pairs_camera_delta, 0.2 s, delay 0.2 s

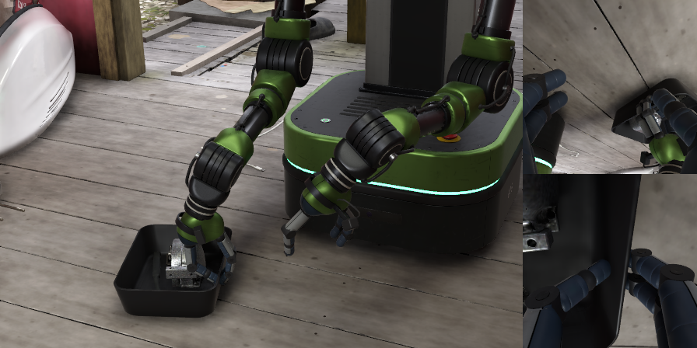R -84 200 1693, 28 86 42, 96 -27 -7, 0, tips 0 -7 144, 12 10 147, -12 7 146. L 95 121 1542, -13 74 66, -89 20 -40, 82, tips 0 50 145, 12 -49 147, -12 -49 147. Camera 939, -3 -91 -42

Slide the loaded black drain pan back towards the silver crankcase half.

R: position x=-85 y=+7 z=-11 rotation rx=-0.2 ry=-0.3 rz=+0.2 thumb thumb_x=+0 thumb_y=+19 thumb_z=-11 index index_x=+0 index_y=-21 index_z=-10 middle middle_x=+0 middle_y=-17 middle_z=-8 | L: position x=+0 y=+0 z=+0 grip=+1 middle middle_x=+0 middle_y=+0 middle_z=-1
